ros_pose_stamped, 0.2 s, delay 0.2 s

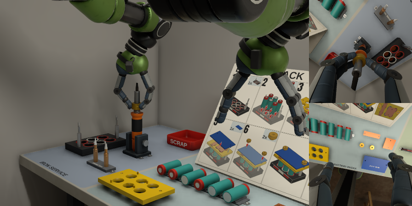R 518 22 1003, 4 2 -100, 44 -90 0, 126, tips 0 -75 146, 12 74 147, -12 74 147. L 543 494 949, 7 -6 -100, -74 67 -9, 19, tips 0 18 143, 12 -18 145, -12 -19 146. Base. Camera -47 -471 1178, 55 81 -20, 83 -56 1
right_pose: {position: {x: 0.5182, y: 0.0220, z: 1.0025}, orientation: {x: -0.974, y: -0.227, z: -0.023, w: 0.005}}
right_gripper: {position: 0.1261}
right_thumb: {thumb_x: 0.0000, thumb_y: -0.0748, thumb_z: 0.1456}
right_index: {index_x: 0.0115, index_y: 0.0736, index_z: 0.1467}
right_middle: {middle_x: -0.0115, middle_y: 0.0736, middle_z: 0.1467}
left_pose: {position: {x: 0.5430, y: 0.4940, z: 0.9490}, orientation: {x: -0.404, y: 0.913, z: -0.041, w: 0.020}}
left_gripper: {position: 0.0186}
left_thumb: {thumb_x: 0.0000, thumb_y: 0.0176, thumb_z: 0.1433}
left_index: {index_x: 0.0115, index_y: -0.0176, index_z: 0.1454}
left_middle: {middle_x: -0.0115, middle_y: -0.0186, middle_z: 0.1458}
base: {forward: 0.0000, left: 0.0000, turn_left: 0.000}

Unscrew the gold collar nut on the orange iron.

right_pose: {position: {x: 0.5184, y: 0.0220, z: 1.0024}, orientation: {x: -0.974, y: -0.227, z: -0.024, w: 0.005}}
left_pose: {position: {x: 0.5437, y: 0.4934, z: 0.9515}, orientation: {x: -0.785, y: 0.618, z: -0.029, w: 0.036}}
left_gripper: {position: 0.0037}
left_thumb: {thumb_x: 0.0000, thumb_y: -0.0146, thumb_z: 0.1248}
left_index: {index_x: 0.0115, index_y: 0.0074, index_z: 0.1334}
left_middle: {middle_x: -0.0115, middle_y: 0.0084, middle_z: 0.1330}
base: {forward: -0.0001, left: 0.0000, turn_left: 0.000}
